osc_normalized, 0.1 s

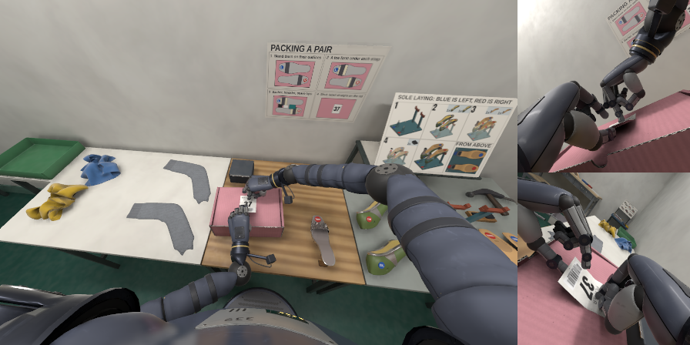R 512 87 124, -4 38 -93, -10 92 38, 0, tips 21 44 80, 18 46 124, 6 44 75, -10 40 66, -22 38 60. L 445 88 138, 85 4 -52, -51 -17 -84, 8, tips 16 -31 125, 15 -63 126, 6 -43 74, -10 -40 66, -21 -40 59. Base. Head 6 50. Camera 127 7 768, 63 6 -77, 10 -100 0

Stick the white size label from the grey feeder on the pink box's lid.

[0.000, 0.000, 0.000, 0.000, 0.000, 0.000, 1.00, 0.000, 0.000, 0.000, 0.000, 0.000, 0.000, 0.000, 0.000, 0.000, 0.000, 0.000, 0.000, 0.000, 0.000, 0.000, -0.001, 0.004, -0.002, 0.000, 0.000, 0.000, 0.84, 0.000, -0.003, -0.007, 0.000, 0.000, 0.000, 0.000, 0.000, 0.000, 0.000, 0.000, 0.000, 0.000, 0.000, 0.000, 0.000, 0.000, 0.000, 0.000, 0.000]
